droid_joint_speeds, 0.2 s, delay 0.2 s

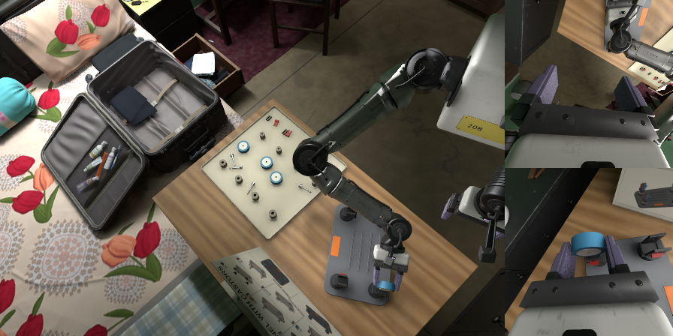R joints 60 37 -105 112 -11 -63 -82, 508 -97 125, 83 23 -50, 26 -97 -1, 49. L joints 106 16 -83 114 109 -94 100, 369 -17 465, 0 0 -100, 0 -100 0, 94. Torso joints 462. Base. Camera 753 -221 1299, -31 -33 -89, -48 87 -15

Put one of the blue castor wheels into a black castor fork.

[0.00, 0.00, 0.00, 0.00, 0.00, 0.00, 0.00, 0.59, 0.00, 0.00, 0.00, 0.00, 0.00, 0.00, 0.00, 0.00, 0.000, 0.000, 0.000, 0.00]
